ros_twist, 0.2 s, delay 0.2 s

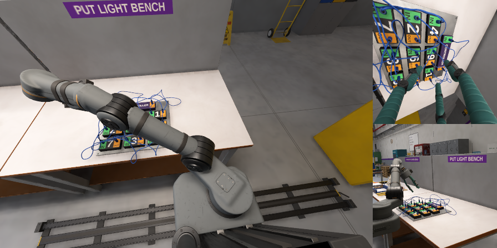R 518 459 206, 47 -25 -85, 65 75 14, 70. Base. Head -8 55. Camera 11 159 709, 57 -8 -82, -14 -99 0

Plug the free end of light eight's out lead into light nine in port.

finished: true
